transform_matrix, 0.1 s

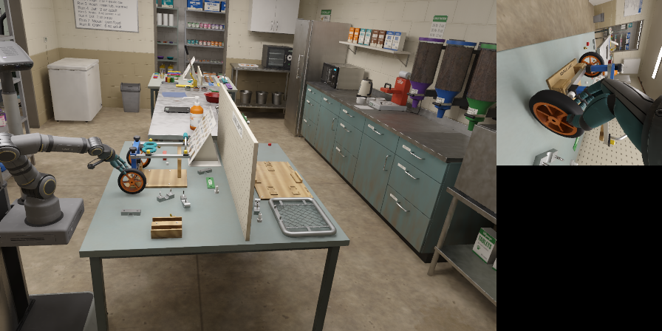R 387 121 125, 58 1 -82, -1 100 0, 19, tips 13 24 104, 18 55 105, 4 56 105. Base. Camera 649 -1465 831, 18 91 -38, 98 -17 8
matrix: -0.816 -0.013 0.577 0.387 -0.012 1.000 0.006 0.121 -0.577 -0.002 -0.816 0.125; gripper: 0.019; thumb: 0.013 0.024 0.104; index: 0.018 0.055 0.105; middle: 0.004 0.056 0.105
base: 0.000 0.000 0.000

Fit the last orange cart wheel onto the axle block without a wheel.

matrix: -0.813 -0.005 0.582 0.387 -0.001 1.000 0.006 0.125 -0.582 0.005 -0.813 0.126; gripper: 0.004; thumb: 0.015 0.041 0.098; index: 0.017 0.043 0.102; middle: 0.004 0.050 0.103
